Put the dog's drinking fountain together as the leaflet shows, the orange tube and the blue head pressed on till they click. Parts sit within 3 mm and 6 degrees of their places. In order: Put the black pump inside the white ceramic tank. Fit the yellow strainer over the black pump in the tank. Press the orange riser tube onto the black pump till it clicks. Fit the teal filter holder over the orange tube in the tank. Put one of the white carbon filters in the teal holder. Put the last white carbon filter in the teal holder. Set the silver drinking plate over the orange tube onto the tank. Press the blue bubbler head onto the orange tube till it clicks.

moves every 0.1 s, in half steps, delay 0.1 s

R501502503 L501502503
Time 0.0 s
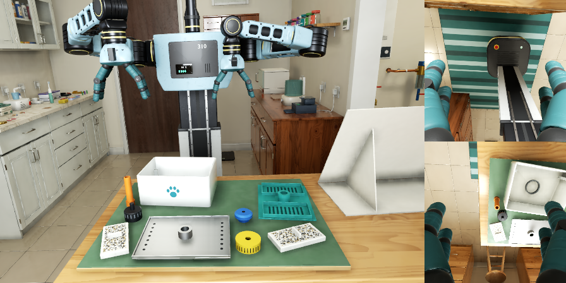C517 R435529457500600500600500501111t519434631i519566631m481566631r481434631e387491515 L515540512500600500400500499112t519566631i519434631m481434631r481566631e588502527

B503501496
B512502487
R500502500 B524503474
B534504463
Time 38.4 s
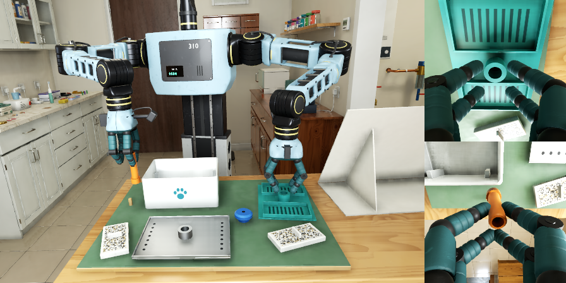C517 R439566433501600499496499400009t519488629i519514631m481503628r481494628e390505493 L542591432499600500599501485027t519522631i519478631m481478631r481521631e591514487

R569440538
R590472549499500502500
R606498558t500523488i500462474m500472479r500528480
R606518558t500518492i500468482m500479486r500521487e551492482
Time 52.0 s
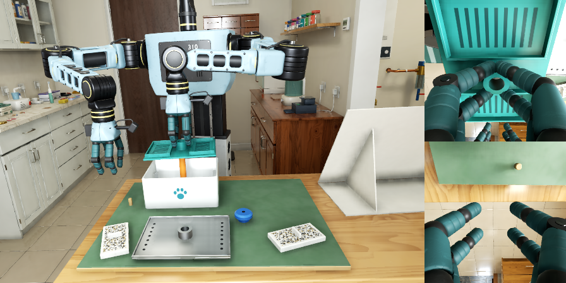C517 R422578448499600500496500400032t518476631i519525631m481523631r481476631e373509504 L474563448500600500497500400000t519507629i519494629m481490630r481513630e550514458

hold
hold
hold
hold
hold
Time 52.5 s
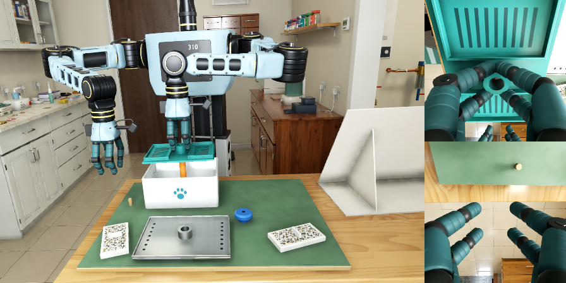C517 R423578448499600500496500400032t518476631i519525631m481523631r481476631e373509504 L473565448499600500496500400000t519507629i519494629m481490630r481513630e549515458

R502502501
R503502502 L503502502
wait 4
L501506498499502502500
L502512497
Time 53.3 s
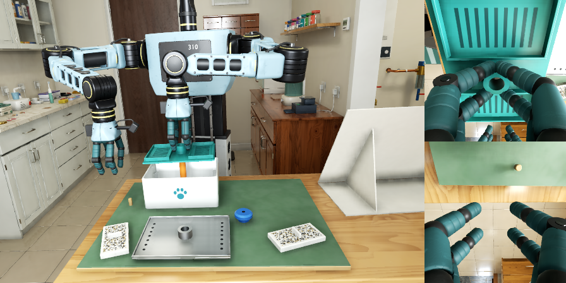C517 R423578448499600500496500400032t518476631i519525631m481523631r481476631e373509504 L473565448499600500496499400000t519507629i519494629m481490630r481513630e550515458

L501518498501502503500
L502522501
L502528501
L502532501
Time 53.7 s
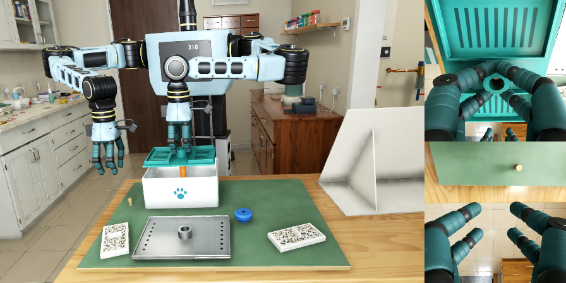C517 R423578448499600500496500400032t518476631i519525631m481523631r481476631e373509504 L474569448498600500495500400000t519507629i519494629m481490630r481513630e551517459

L501534503
L501534503
L502532504
L502530501
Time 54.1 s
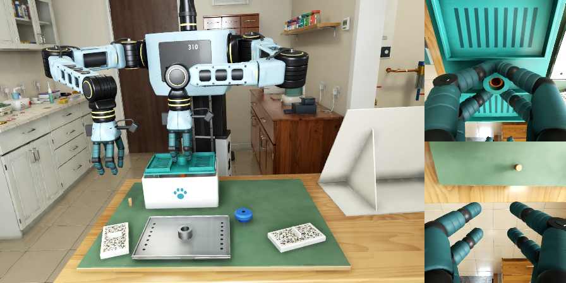C517 R423578448499600500496500400032t518476631i519525631m481523631r481476631e373509504 L474574448498600500495500400000t519507629i519494629m481490630r481513630e551519459

L501532503
L501538503
L501538503
L502534501
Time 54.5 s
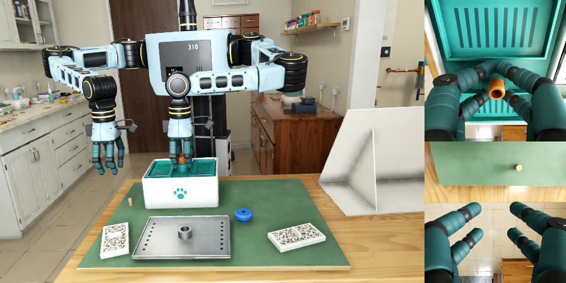C517 R423578448499600500496500400032t518476631i519525631m481523631r481476631e373509504 L474579448498600500495500400000t519507629i519494629m481490630r481513630e550521460

L501526503
L501520503
hold
hold
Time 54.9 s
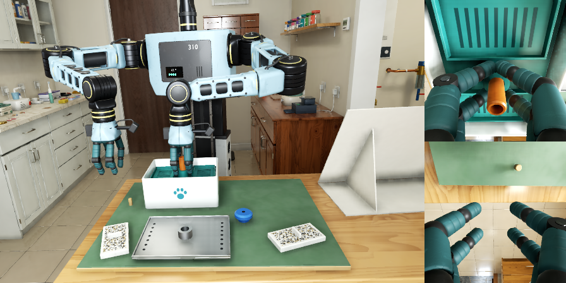C517 R423578448499600500496500400032t518476631i519525631m481523631r481476631e373509504 L474584448498600500495500400000t519507629i519494629m481490630r481513630e550523460

hold
Lt499494498i500512494m500515493r500484493
Lt499499499i500506496m500509495r500489495
Lt499508501i500494500m500497499r500500499
Lt499514502i500486502m500489501r500508501
Lt499515503i500484503m500488502r500509501
L502502501t500513502i500485502m500488501r500509501
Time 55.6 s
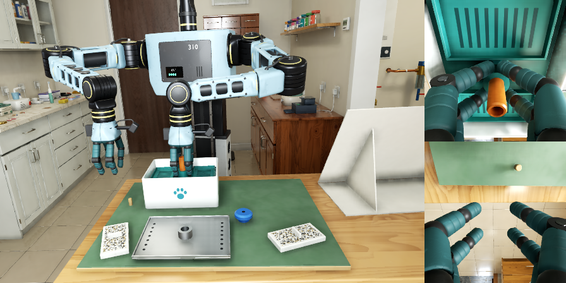C517 R423578448499600500496500400032t518476631i519525631m481523631r481476631e373509504 L474584448498600500495500400007t519513629i519489629m481487630r481515630e550523460

Lt500505501i500493501m500495501r500505501
Lt500501500i500498500r500501500
Lt500498500m500501500
L501500503
R502500501 L501496503i500501500
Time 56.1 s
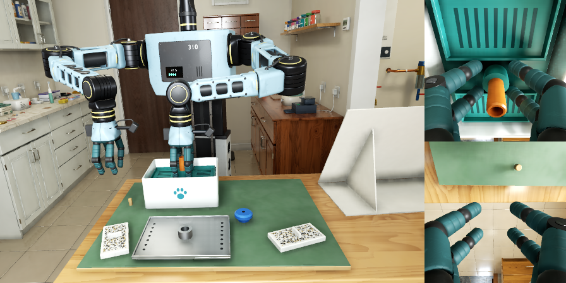C517 R423578448499600500496500400032t518476631i519525631m481523631r481476631e373509504 L474584448498600500495500400029t519523631i519477631m481477631r481523631e550523460

L501484503
L502468501
L503440499
L505416496498502499500
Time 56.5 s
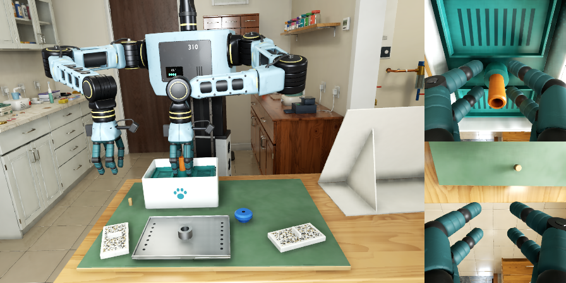C517 R423578448499600500496500400032t518476631i519525631m481523631r481476631e374509504 L474580448498600500495500400028t519522631i519478631m481478631r481522631e550522460

L514404490500508500500
L526408479500516500500
L548430462500526500500
L565454448499534497500t500495500i500505500m500505500r500495500
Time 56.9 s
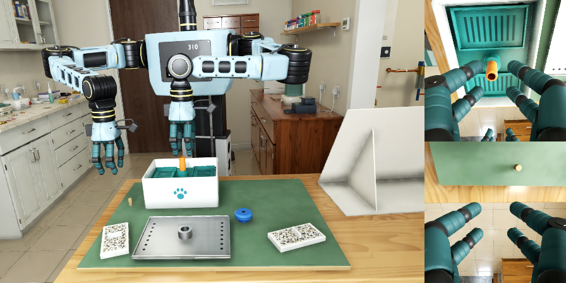C517 R423578448499600500496500400032t518476631i519525631m481523631r481476631e374509504 L476565445497600499490499401028t519522631i519478631m481478631r481522631e552516459

L579482435499540497500e550476515
L586504428499544497500t500498500i500502500m500502500r500498500e551480518
L588520425498546499500t500495498i500507498m500508498r500493498e545492519
L588530425498546499500t500499500i500501500m500502500r500499500e542498519
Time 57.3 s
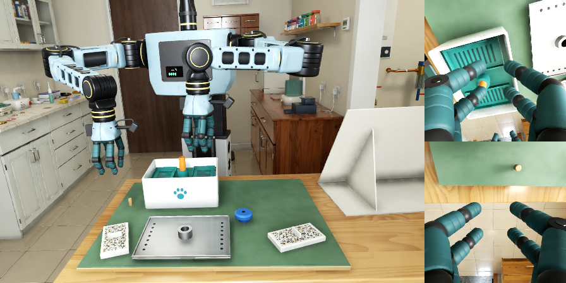C517 R423578448499600500496500400032t518476631i519525631m481523631r481476631e374508504 L489562434498600500467499406020t519518631i519482631m481481631r481519631e560513462

L588532425498546499500m500501500r500499500
L588534425498548499500r500501501
L588534425498548499500t500501500
L590536426498548499500
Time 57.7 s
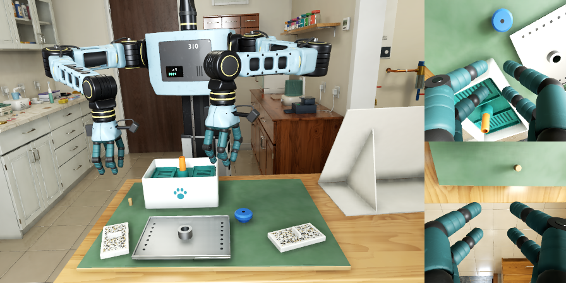C517 R423578448499600500496500400032t518476631i519525631m481523631r481476631e374508504 L504567422498600501443499418017t519517631i519483631m481484631r481517631e567513465

L590538426497546498500
L588538425497546498500
L588540425497548498500
L588544425498548499500
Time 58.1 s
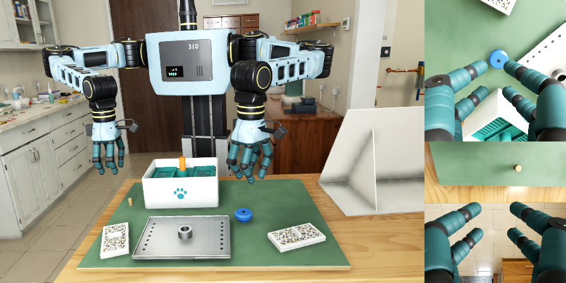C517 R423578448499600500496500400032t518476631i519525631m481523631r481476631e374508504 L518573409499600501423500436018t519517631i519483631m481483631r481517631e570514466

L588550425498548499500
L584556427498546499500
L575562437497540498500
L559566449497532498500
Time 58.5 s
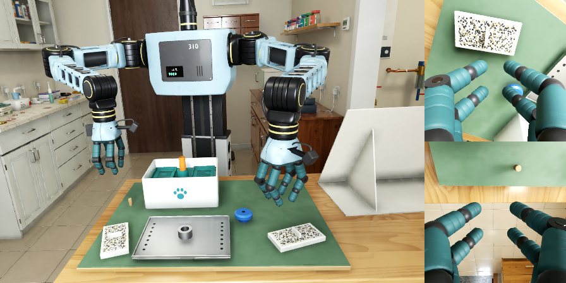C517 R423578448499600500496500400032t518476631i519525631m481523631r481476631e374508504 L533581396499600502409500459018t519517631i519483631m481483631r481517631e566516465

L539562468497522498500
L519550484
L506532495
L500518500
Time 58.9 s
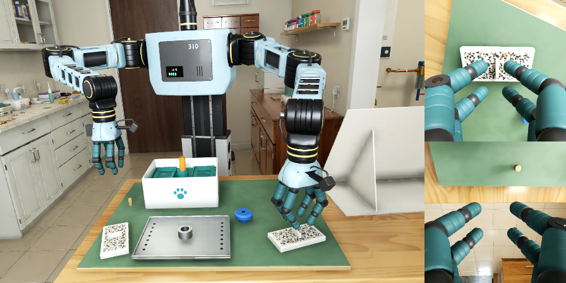C517 R423578447499600500496500400032t518476631i519525631m481523631r481476631e374508504 L540591390500600501405500470018t519517631i519483631m481483631r481517631e560520463

hold
L498502503
hold
hold
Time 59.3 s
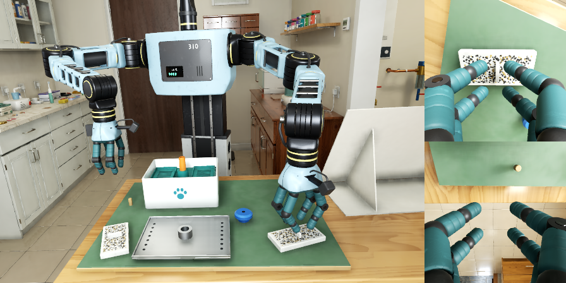C517 R423578448499600500496500400032t518476631i519525631m481523631r481476631e374508504 L540592390500600501405500470018t519517631i519483631m481483631r481517631e559521463

hold
hold
hold
L498500503
hold
hold
L498500503
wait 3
L499510502
L497518501
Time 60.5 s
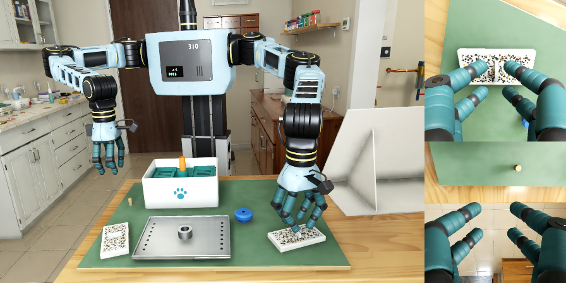C517 R423578448499600500496500400032t518476631i519525631m481523631r481476631e374508504 L539592390500600501405500470018t519517631i519483631m481483631r481517631e559521463

L496526502499500502500
L498526503t500495500i500504500m500505500r500495500
L498522503
L501514503t500495500i500504500r500495500
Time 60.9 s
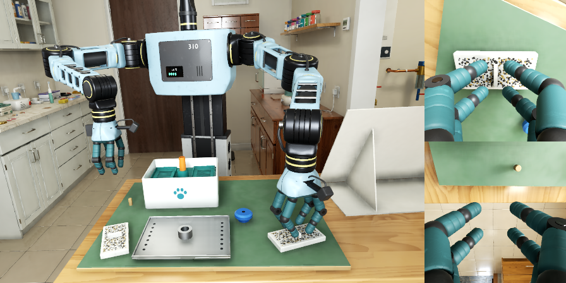C517 R423578447499600500496500400032t518476631i519525631m481523631r481476631e374508504 L539596390499600500405500470014t519515631i519485631m481485631r481515631e557523462

L501508503t500495500i500504500m500505500r500495500
Lt500495500i500504500m500505500r500495500
Lt500495500i500504500r500495500
Lt500495500i500504500m500505500r500495500
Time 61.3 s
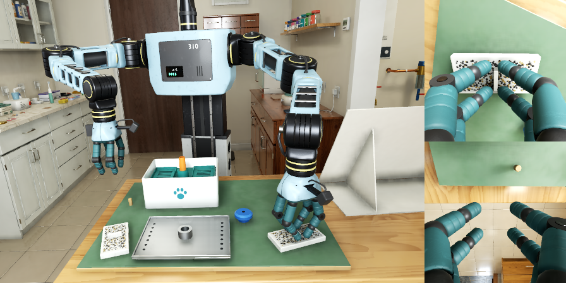C517 R423578448499600500496500400032t518476631i519525631m481523631r481476631e374508504 L539597390499600500405499470005t519510631i519489631m481490631r481510631e557523462

Lt500500499i500504500m500501500r500499500
Lt500501500i500504501m500500499
Lt500497499i500502499m500504498r500495498
Lt500492497i500507496m500510496r500489495
L498496503t500488495i500512493m500515493r500483492
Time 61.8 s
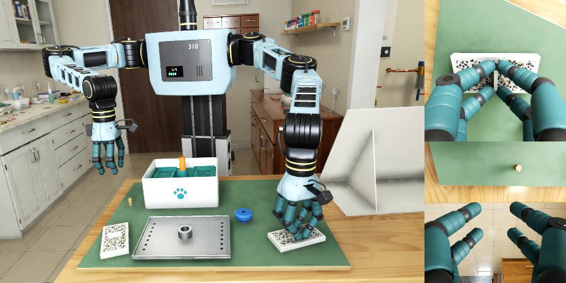C517 R423578448499600500496500400032t518476631i519525631m481523631r481476631e374508504 L539597390499600500405499470000t519509631i519492632m481491631r481509632e557523462

L495480507500498500500t500488494i500515492m500517492r500482491
L486458517499490497500t500490496
L471434536499480497500
L454424556499468497500
